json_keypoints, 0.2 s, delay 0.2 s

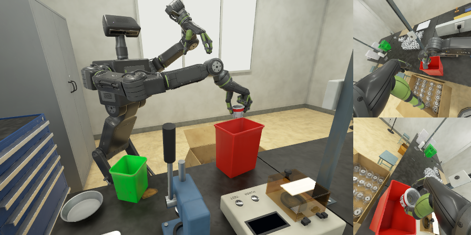R 664 0 1071, 9 4 -100, 78 61 9, 39, tips 16 20 124, 24 74 126, 5 72 125, -10 43 56, -22 42 51. L 450 51 1320, 0 0 -100, -100 0 0, 96, tips 15 12 123, 21 -106 124, 4 -106 125, -13 -107 122, -28 -104 102. Camera 783 -740 1300, -47 82 -33, 87 48 -5
{"right": {"points": [652.6, -4.7, 1190.8, 640.6, -18.4, 1068.6, 686.6, 17.8, 1074.1], "thumb": [15.6, 19.5, 124.2], "index": [24.1, 74.4, 125.5], "middle": [4.7, 72.2, 125.1], "ring": [-10.1, 42.7, 55.9], "little": [-22.0, 42.0, 50.9]}, "left": {"points": [450.3, 51.1, 1440.3, 392.1, 51.2, 1320.4, 508.1, 51.3, 1320.2], "thumb": [15.0, 12.0, 123.1], "index": [21.1, -105.6, 124.2], "middle": [4.0, -106.2, 125.3], "ring": [-12.6, -106.9, 121.5], "little": [-28.2, -104.4, 102.2]}}

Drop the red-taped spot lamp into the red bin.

{"right": {"points": [657.4, 3.9, 1174.6, 653.4, -4.6, 1053.0, 687.3, 23.1, 1057.9], "thumb": [19.8, 62.4, 106.8], "index": [21.1, 49.4, 117.6], "middle": [5.1, 49.0, 115.9], "ring": [-10.6, 42.2, 56.4], "little": [-21.6, 42.0, 50.8]}, "left": {"points": [450.1, 50.5, 1440.3, 391.7, 50.6, 1320.5, 507.7, 50.6, 1320.2]}}
